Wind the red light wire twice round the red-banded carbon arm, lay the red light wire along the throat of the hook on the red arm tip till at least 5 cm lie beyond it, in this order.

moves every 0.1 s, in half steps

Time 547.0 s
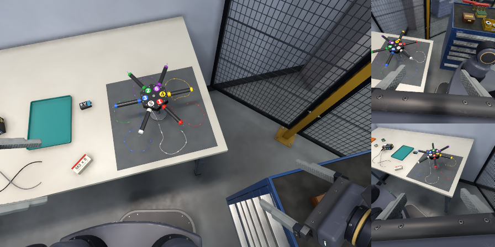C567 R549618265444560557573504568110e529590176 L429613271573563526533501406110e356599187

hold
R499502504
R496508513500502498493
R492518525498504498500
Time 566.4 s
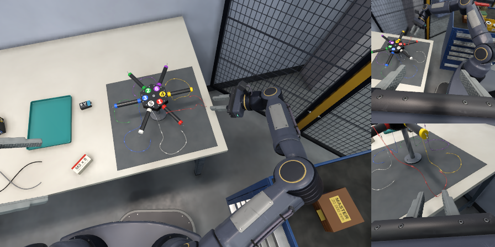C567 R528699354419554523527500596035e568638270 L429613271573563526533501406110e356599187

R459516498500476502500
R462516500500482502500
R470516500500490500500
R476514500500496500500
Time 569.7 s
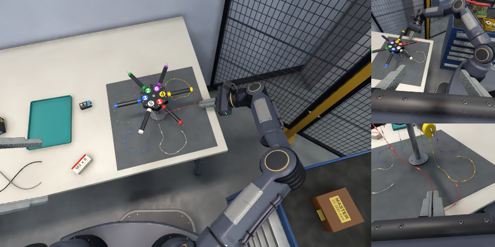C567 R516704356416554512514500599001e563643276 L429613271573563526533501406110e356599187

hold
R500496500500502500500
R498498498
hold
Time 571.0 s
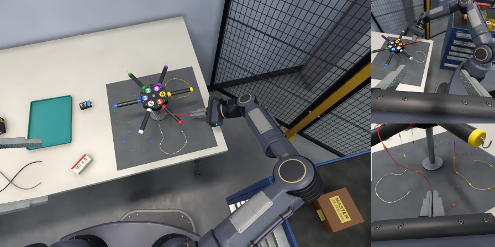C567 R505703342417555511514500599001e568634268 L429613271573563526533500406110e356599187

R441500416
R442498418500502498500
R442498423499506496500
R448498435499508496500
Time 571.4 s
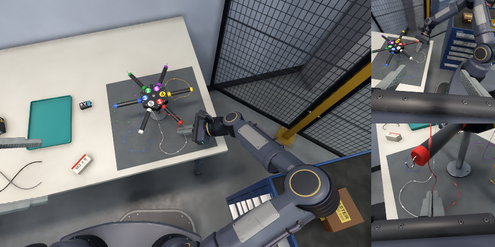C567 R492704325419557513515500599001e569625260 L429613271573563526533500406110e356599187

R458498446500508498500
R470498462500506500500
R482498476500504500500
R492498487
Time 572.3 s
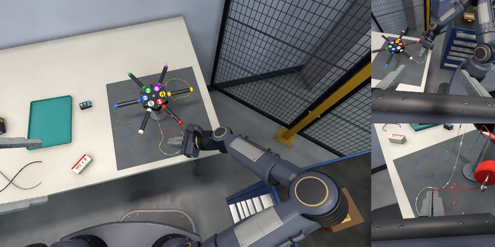C567 R485704316420558517521500598001e569621257 L429613271573563526533500406110e356598187

R495496491500510502500
R489492483501516504500
R482488476501524504500
R471484470502530502500
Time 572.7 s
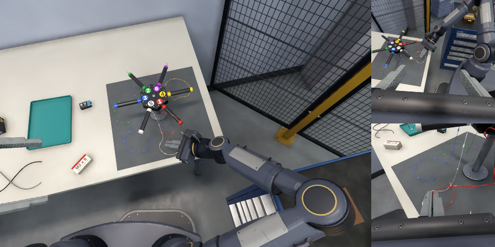C567 R482702312422556529535500594001e571621253 L429613271573563526533500406110e356598187

R459480466502534502500
R448470465498530498500
R440458464495526493500
R439446472492524487500
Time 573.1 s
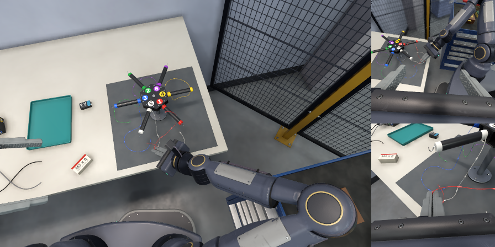C567 R472696305430558543552500585001e570618251 L429613271573563526533501406110e356598187

R447440481492522487500
R458436490492522489500
R475444498495522493500
R486454502497518496500
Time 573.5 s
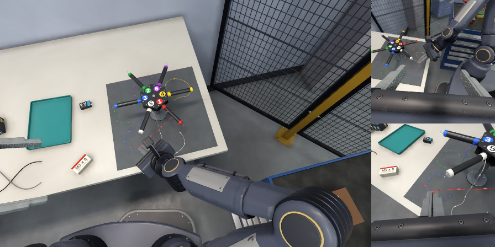C567 R463683303444566550566500575001e550595246 L429613271573563526533501406110e356598187

R494470503498512498500e452458464
Re475478479
R500496500
R500498498
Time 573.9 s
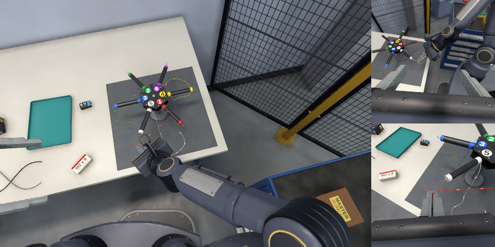C567 R462680304447567552570500571001e544589242 L429613271573563526533501406110e356599187

hold
hold
hold
R502490502500502500500
R501478508502504502500
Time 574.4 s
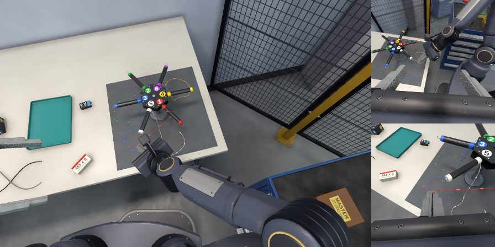C567 R462679304447567552570500571001e542588240 L429613271573563526533500406110e356599187

R501472510502504502500
R503474510500504500500
R502474512502504500500
R502470514502506502500
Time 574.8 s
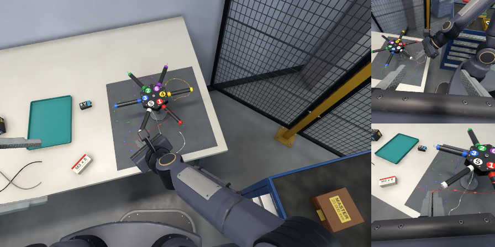C567 R462673307448566555573500569001e537584234 L429613271573563526533501406110e356599187

R504470514502506502500e500496484
R507462519502506500500e523506493
R513448534500508502500e534512495
R517440544500508502500
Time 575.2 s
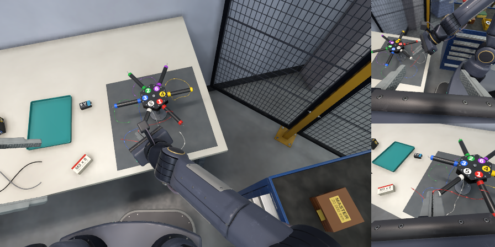C567 R464665312451564559576500564001e540585231 L429613271573563526533501406110e356598187

R524438555502510502500
R536440568505510503500
R550448578505510503500
R560460582505510503500
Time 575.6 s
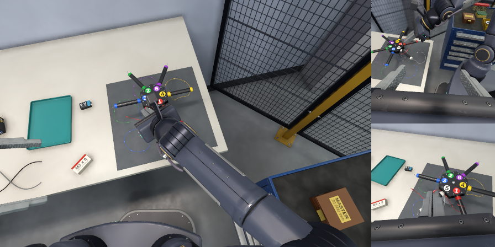C567 R470654324453562563580500560001e546588233 L429613271573563526533501406110e356598187

R566476579504510501500
R572490576502508502500
R575508570502506502500
R580524563
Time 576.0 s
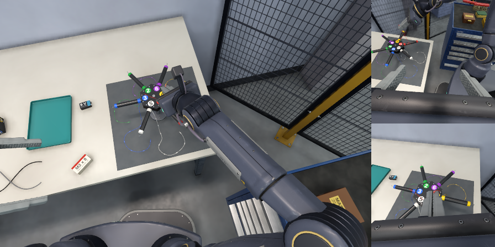C567 R487651343457561567584500554001e554596241 L429613271573563526533501406110e356598187

R580538553502502500500
R581548543
R579558529502502500500
R575570517
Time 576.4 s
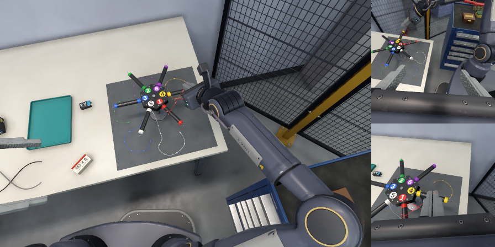C567 R503663352456562566584501555000e565609247 L429613271573563526533501406110e356598187

R564578509504504497500
R557590504504504497500
R525600488502500502500
R502600484507500503500
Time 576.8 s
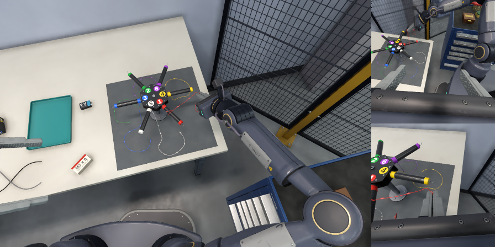C567 R513682353457561567584500554001e573619248 L429613271573563526533500406110e356598187

R480592473507496503500
R462580463507494503500
R448566447505494503500e464472533
R438544432504492501500e450452532
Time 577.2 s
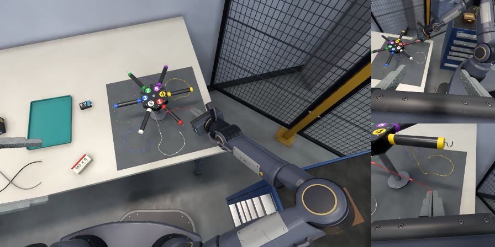C567 R506700345453556568582500557001e570620254 L429613271573563526533501406110e356598187

R434524423502492500500e443444524
R431508417498494500500e440444517
R431494415496492499500e446448506
R433486415495488497500e455452494
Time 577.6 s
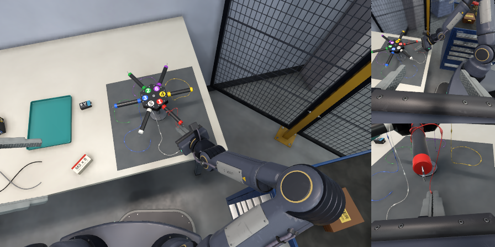C567 R492703328449556565579500561001e558608258 L429613271573563526533500406110e356599187

R438472418495484495500e464452477
R451460428493482495500e480454456
R475452439493484495500e501462435
R501452451493488495500e525478420
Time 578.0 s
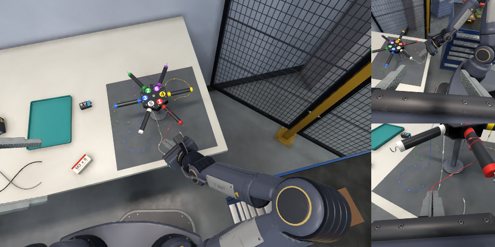C567 R481695312444561556571500570001e553598249 L429613271573563526533500406110e356598187

R519454463493492495500e544498415
R533462477495498495500
R543468490497502496500
R546470495497504496500
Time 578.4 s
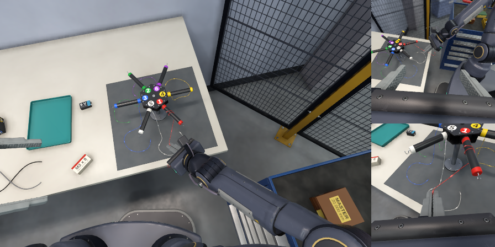C567 R487688306446565553569500572001e564601232 L429613271573563526533500406110e356599187

R551468501498508498500
R553470506498510498500
R546476510500510500500
R529484508500508500500
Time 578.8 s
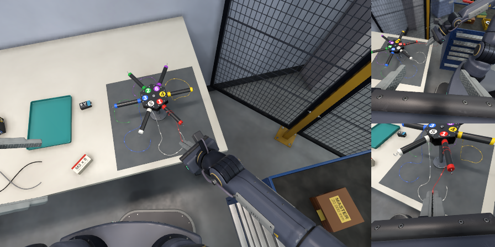C567 R499681307450567555574500567001e572608220 L429613271573563526533500406110e356599187

R513492506
R502496502500502500500
hold
hold
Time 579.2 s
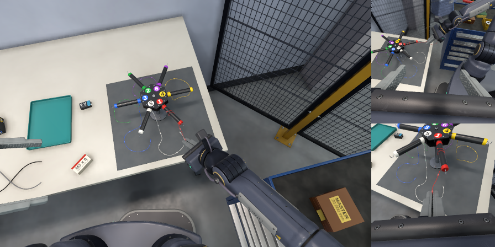C567 R500680308451567556576500565001e572608219 L429613271573563526533501406110e356599187

R503494504502504502500
R503486510504508501500
R507474517505514503500
R512466527507520505500
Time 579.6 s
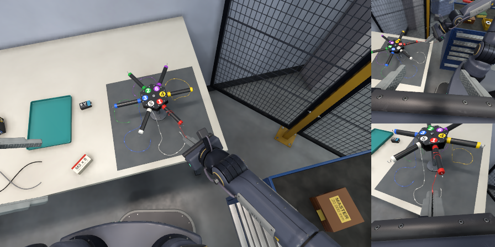C567 R501677310454565560579500561001e569604218 L429613271573563526533501406110e356599187

R520472538507520505500
R522484543505518503500
R525498549505518503500
R523512549504516501500
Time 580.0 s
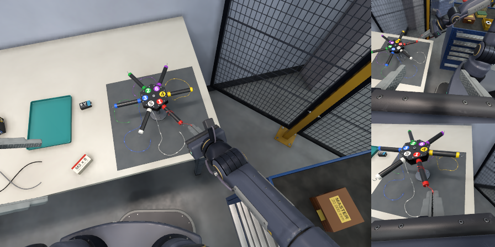C567 R506674320461561569587501549001e561597221 L429613271573563526533501406110e356599187

R518524540504512501500
R512532527502510502500
R511540517502508500500
R507546507
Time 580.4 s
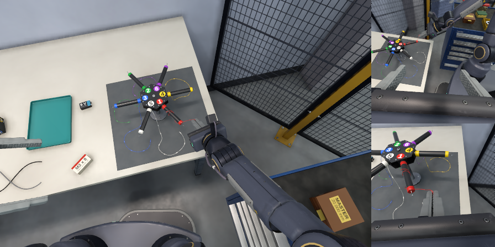C567 R509681327466559573591501542001e552592233 L429613271573563526533501406110e356599187

R504550499
R499546494
R495534493500502500500
R493522495
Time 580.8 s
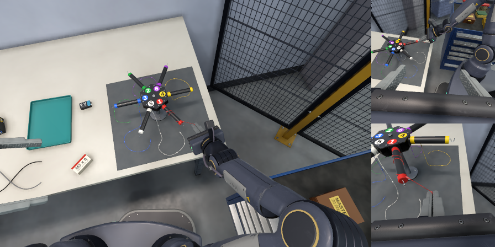C567 R508690327467559573591500541001e550593242 L429613271573563526533501406110e356599187

R497512496
hold
hold
hold
R503498495
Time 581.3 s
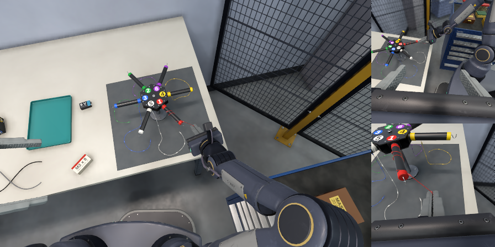C567 R508692326467559574591500541001e550594243 L429613271573563526533501406110e356599187

R505496491
R506492485
R505490479
R504488475
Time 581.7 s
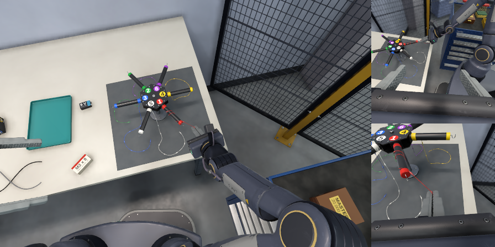C567 R509690324467559573591500541001e550592240 L429613271573563526533500406110e356599187

R504488475e502492469
R502490473
R503492477
R502496484
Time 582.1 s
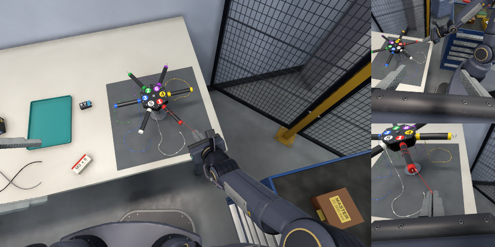C567 R509688319467559573591500541001e549590234 L429613271573563526533500406110e356599187

R503498490
hold
R500498498
hold
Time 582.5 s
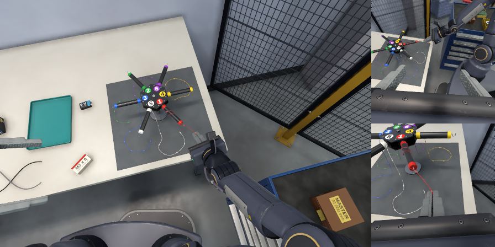C567 R509688317467559573591500541001e549590233 L429613271573563526533501406110e356599187

hold
hold
hold
hold
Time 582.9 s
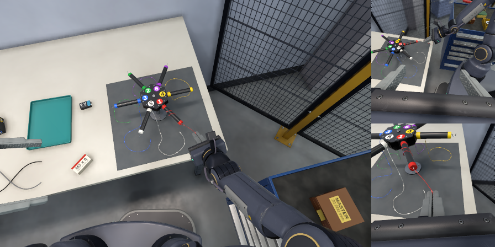C567 R509688317467559573591500541001e549590233 L429613271573563526533501406110e356599187

hold
hold
hold
R501502504
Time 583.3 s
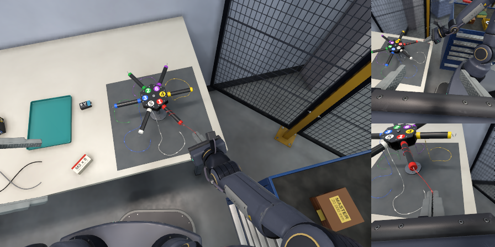C567 R509688317467559573591500541001e549590233 L429613271573563526533501406110e356599187

R501508510
R501514520
R500518526
R498516529
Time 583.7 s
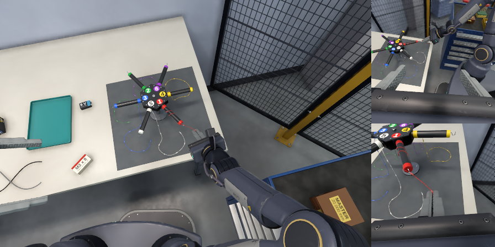C567 R509690321467559573591500541001e551593239 L429613271573563526533501406110e356599187

R498514525
R496510517
R497504510
R499502504
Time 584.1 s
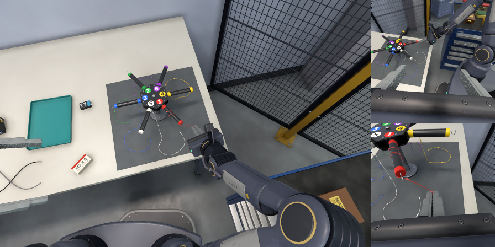C567 R509693326467559573591500541001e551595244 L429613271573563526533501406110e356599187

hold
hold
R500498498500500500513
hold
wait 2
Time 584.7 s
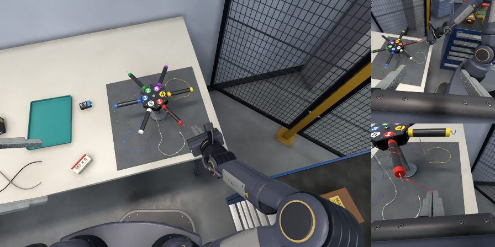C567 R508693326467560573591500541001e551595244 L429613271573563526533501406110e356599187

hold
hold
hold
R501494496
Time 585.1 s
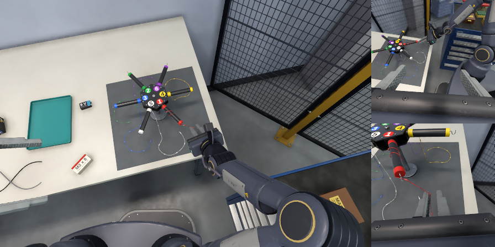C567 R508693326467560573591500541014e551595244 L429613271573563526533501406110e356599187

R505490491
R510482484
R513472480500500500505
R515458476
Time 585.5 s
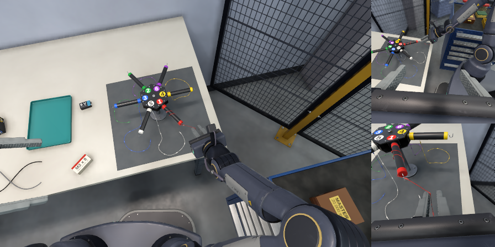C567 R510690324467560573591500541014e551593238 L429613271573563526533500406110e356599187

R515448476500500500514
R511446480
R508448487
R507450491500500500515
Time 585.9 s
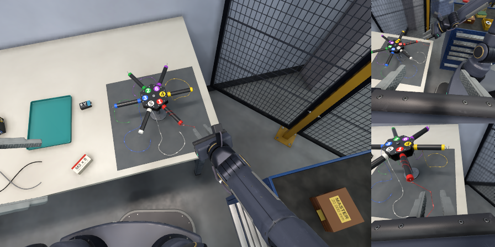C567 R513678319467560573591500541028e548588223 L429613271573563526533500406110e356599187

R505442493
R503428492
R500424488500498500507
R501432490
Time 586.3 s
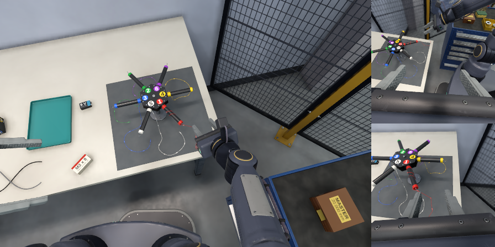C567 R514664318467560573591499541047e528579214 L429613271573563526533501406110e356599187

R503446493498500502503
R503462495
R502478498
hold
